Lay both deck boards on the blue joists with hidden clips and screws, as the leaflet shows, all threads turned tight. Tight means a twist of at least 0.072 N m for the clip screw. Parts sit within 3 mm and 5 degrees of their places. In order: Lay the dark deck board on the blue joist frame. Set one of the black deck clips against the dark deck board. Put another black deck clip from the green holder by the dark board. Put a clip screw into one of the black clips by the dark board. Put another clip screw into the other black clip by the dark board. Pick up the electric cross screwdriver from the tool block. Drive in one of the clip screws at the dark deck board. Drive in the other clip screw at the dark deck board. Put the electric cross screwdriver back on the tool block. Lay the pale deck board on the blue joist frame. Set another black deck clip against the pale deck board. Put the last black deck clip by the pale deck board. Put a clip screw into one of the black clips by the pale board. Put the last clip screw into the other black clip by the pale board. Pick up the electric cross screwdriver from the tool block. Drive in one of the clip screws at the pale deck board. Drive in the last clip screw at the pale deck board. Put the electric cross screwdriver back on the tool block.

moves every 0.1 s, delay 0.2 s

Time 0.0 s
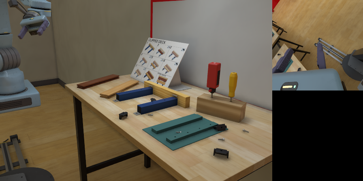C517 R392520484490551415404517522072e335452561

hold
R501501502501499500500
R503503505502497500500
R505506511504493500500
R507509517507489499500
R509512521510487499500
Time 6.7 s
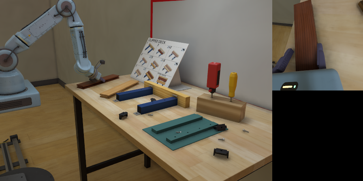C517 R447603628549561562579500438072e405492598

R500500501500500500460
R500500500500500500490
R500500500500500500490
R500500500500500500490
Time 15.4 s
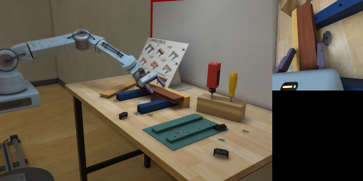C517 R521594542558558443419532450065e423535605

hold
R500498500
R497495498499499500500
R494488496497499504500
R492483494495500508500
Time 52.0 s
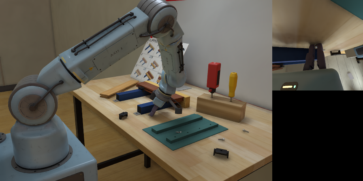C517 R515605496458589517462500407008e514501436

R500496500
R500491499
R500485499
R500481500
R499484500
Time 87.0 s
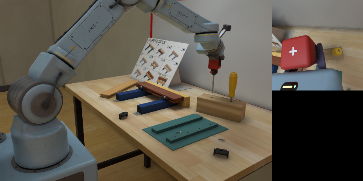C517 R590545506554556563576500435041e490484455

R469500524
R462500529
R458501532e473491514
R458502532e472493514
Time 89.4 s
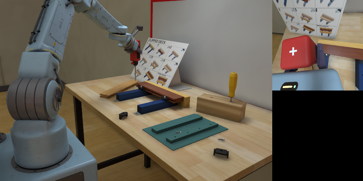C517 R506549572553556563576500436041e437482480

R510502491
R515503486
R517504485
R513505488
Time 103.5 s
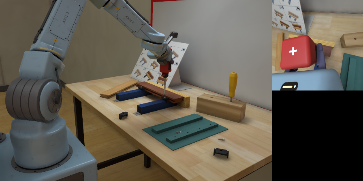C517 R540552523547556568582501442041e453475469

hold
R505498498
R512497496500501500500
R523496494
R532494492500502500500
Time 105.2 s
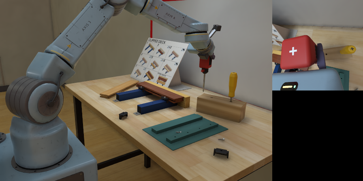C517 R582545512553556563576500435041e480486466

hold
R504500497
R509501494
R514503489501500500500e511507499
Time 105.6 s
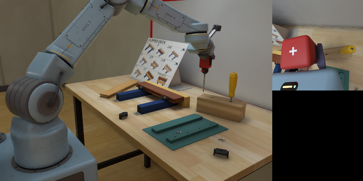C517 R582545512553556563576500435041e480486466

R517503486
R514505489
R508507493
R503507498
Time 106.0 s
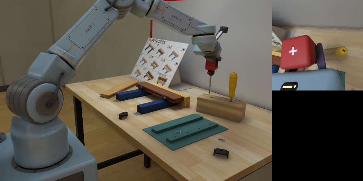C517 R588547507553556563576501435041e485488465

R501508499
R500509499
R499507499
R499503500
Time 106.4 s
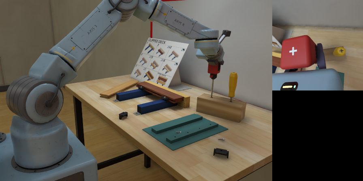C517 R590551507553556564576501435041e487491465

hold
hold
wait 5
R499504500
R499509500
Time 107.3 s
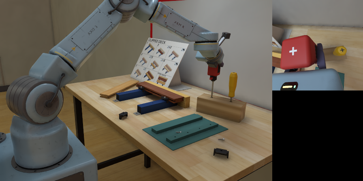C517 R590552506554556563576500435041e488491466

R499518501
R499522500
R499522500
R500517500
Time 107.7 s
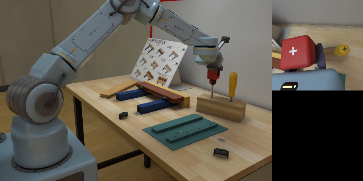C517 R590558506554556563576500435041e488493466

R499511500
R499508501
R499504501
hold
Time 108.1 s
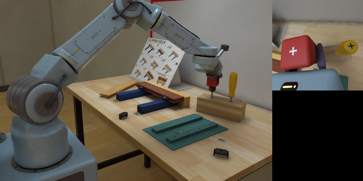C517 R590565506554556563576500435041e491496468

hold
R499500501501500500520
hold
hold
hold
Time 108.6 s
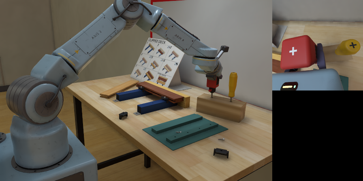C517 R590566506554556563576500435042e491497468

hold
hold
R500499499500500500510
R502499496
R503499492
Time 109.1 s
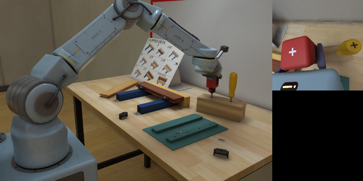C517 R590565507554555564576500435061e491497468

R495496485
R485493479
R480490475
R480491475
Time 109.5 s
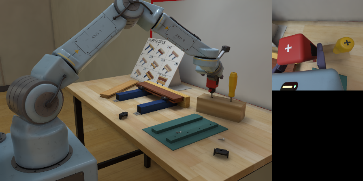C517 R589565503554555564576500435071e491495466

R484493481
R490496488
R496499495
hold
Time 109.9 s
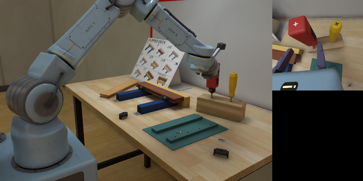C517 R581561493554555564576500435071e486487462

hold
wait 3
R501501500
hold
hold
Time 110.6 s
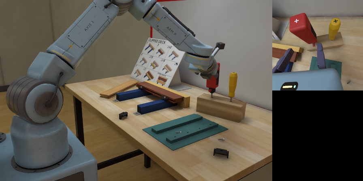C517 R580560492554555564576500435071e485486461

hold
R496498504
R490497510500499500500
R480496519
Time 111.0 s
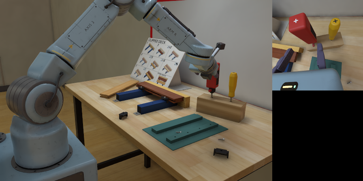C517 R580561492554555564576500435071e485486461

R472496527499499501500
R466496533499498501500e472493514
R463498536
R463501537500498500500
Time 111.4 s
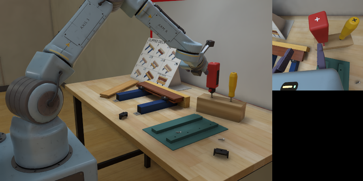C517 R570559501552556564577501437071e479483464

R462502537499498500500
R463505536499498500500
R462506538500498500500
R462508537500498501500
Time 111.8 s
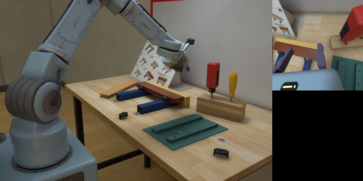C517 R556559515550557565579500439071e466481470

R463509536499498501500
R463510536499498500500
R463511537499498500500
R464513535500498500500
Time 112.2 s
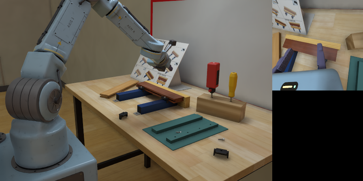C517 R540562531548558566581500441071e455482476

R464514535500498500500
R463515535499498500500
R463517535499498501500
R464518535500498501500
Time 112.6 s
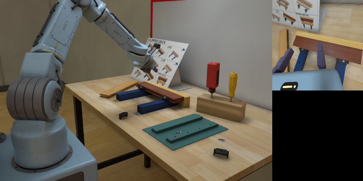C517 R522568549546558567583500444071e444487483

R465519534500498500500
R465520534500498500500
R466521534500498500500
R467522533499498500500
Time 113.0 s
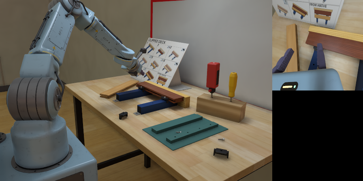C517 R507577565544559568584500446071e434494491

R466524532499498500500
R469524529500498501500
R473522525500498501500
R481516518
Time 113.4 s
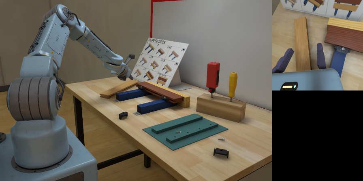C517 R492587579542560568586500448071e426505497

R488510511
R495504505
hold
hold
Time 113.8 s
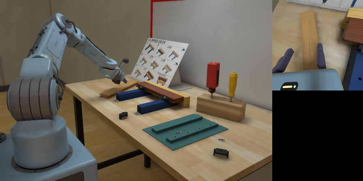C517 R485593586540560569586500449071e422513501

hold
R502505499
R503510498
R502514498
R501516499
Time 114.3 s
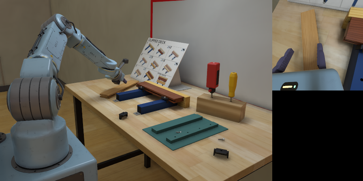C517 R485594586540560569586500450071e421514501

R501516500500501500500
R500514500
R498509501
R497504502
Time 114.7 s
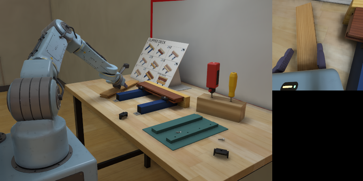C517 R486600586541560569586500449071e420520503

R497501501
hold
hold
R500500500500500500460
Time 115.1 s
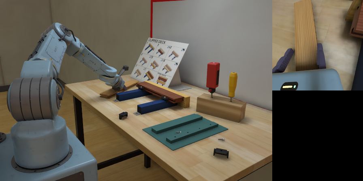C517 R485603586541560569586500449071e419522504

R500500500500500500460
R500500501500500500460
R500500501500500500460
R500500500500500500490
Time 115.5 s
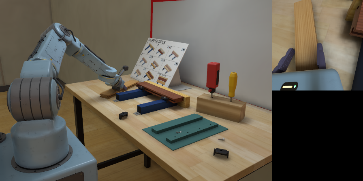C517 R485603586541560569586500449063e419522504

R500500500500500500490
R500500500500500500490
hold
hold
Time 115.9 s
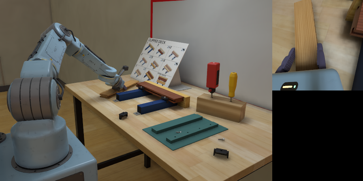C517 R485603586541560569586500449059e419522504

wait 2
R500496500
R500490500
R500479500
R500472500
R500468500
R500470500
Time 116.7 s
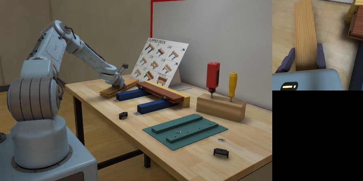C517 R485599586541560568586500449059e420519503

R500478500
R500486500
R500493500
hold
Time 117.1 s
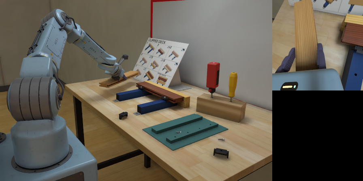C517 R485587586541560568586500449059e423509499

hold
R502497497501498500500
R505495493501495500500
R510492487500491500500
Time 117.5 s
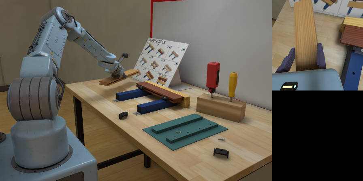C517 R485585586541560568586500449059e423507498

R515491482500487500500
R518490478501485500500
R519492476501484501500e538480486
R520494474500483501500e542482485
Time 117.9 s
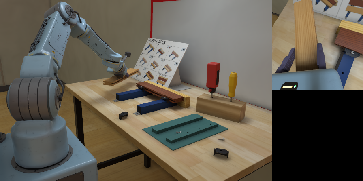C517 R489583581532560573592499461059e429502495

R520496474500482500500e540487486
R518499474500482500500
R519500474500483500500
R519502474500483501500
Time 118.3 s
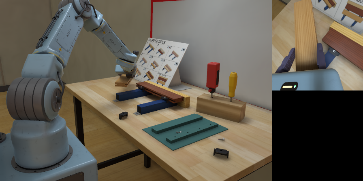C517 R497580570512560579599500486059e445495489

R518505474500482501500
R518507474500482500500
R517508475501483500500
R517510475501483500500
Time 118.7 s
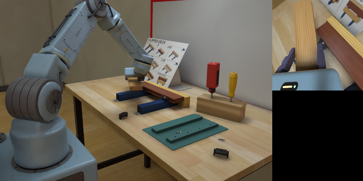C517 R505581559490560579599500512059e461494485

R516512475500483501500
R514513478500484501500
R512512482500486500500
R508510487500490500500
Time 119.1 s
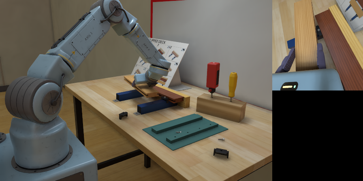C517 R512586548470560574593500538059e475499482

R505506492500494500500
R502503496500497501500
hold
hold
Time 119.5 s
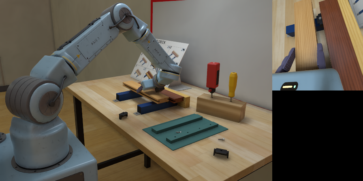C517 R516590542458560569585500552059e483504481

R500499500500500500500
hold
R499503499
R499508499
R499509500500499501500
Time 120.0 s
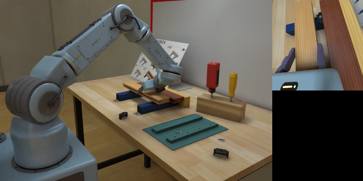C517 R516590542457559568585500553059e483505481

R500507500
R500503499
hold
hold
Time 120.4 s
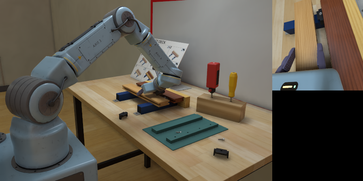C517 R515594542456559568584500554059e484507481

R500500500
R500500500501500500510
R500499500501500500505
hold
hold
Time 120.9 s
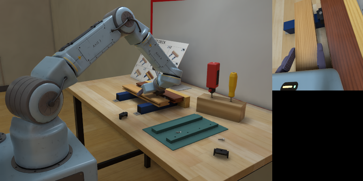C517 R515594541456560567584501554062e484507481

hold
R500499500501500498500
R500497500503500495500
R499494500505500491500
R499492499507500488500
